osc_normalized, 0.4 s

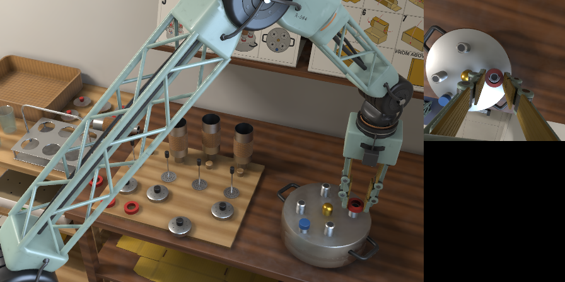R 623 -553 152, 0 1 -100, 9 -100 -1, 40. Camera -392 -537 1145, 72 27 -64, 34 -94 0

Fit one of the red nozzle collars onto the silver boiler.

[0.000, 0.002, -0.147, -0.005, -0.007, 0.014, 0.68]
